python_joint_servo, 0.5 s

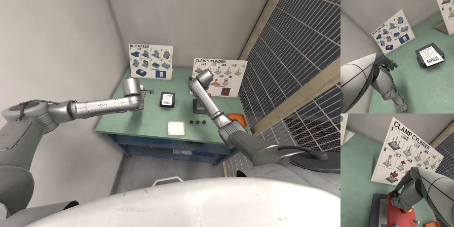R joints 31 19 -15 80 -4 -84 59, 725 -347 139, 0 2 -100, 76 -65 -1, 9, tips 15 32 134, 17 68 135, 7 47 71, -11 44 63. L joints 59 42 -77 112 29 -79 88, 643 81 209, 0 0 -100, -100 0 0, 104, tips 9 10 133, 25 -112 135, 6 -113 135, -11 -113 131. Torso joints 867. Base. Camera 128 -12 755, 57 -9 -82, -16 -99 0
right.servo_j([0.540, 0.339, -0.264, 1.398, -0.065, -1.474, 1.026])
right.gripper.move(0.009)
right.move_thumb(0.015, 0.032, 0.134)
right.move_index(0.017, 0.068, 0.135)
right.move_middle(0.007, 0.047, 0.071)
right.move_ring(-0.011, 0.044, 0.063)
left.servo_j([1.029, 0.726, -1.336, 1.948, 0.499, -1.380, 1.534])
left.gripper.move(0.104)
left.move_thumb(0.009, 0.010, 0.133)
left.move_index(0.025, -0.112, 0.135)
left.move_middle(0.006, -0.113, 0.135)
left.move_ring(-0.011, -0.113, 0.131)
torso.move(0.867)
base.move(0.000, 0.000, 0.000)

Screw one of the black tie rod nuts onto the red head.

right.servo_j([0.600, 0.266, -0.244, 1.286, -0.214, -1.592, 1.246])
right.gripper.move(0.011)
right.move_thumb(0.015, 0.031, 0.134)
right.move_index(0.017, 0.070, 0.135)
right.move_middle(0.007, 0.047, 0.073)
right.move_ring(-0.011, 0.043, 0.065)
left.servo_j([1.029, 0.725, -1.337, 1.951, 0.497, -1.382, 1.536])
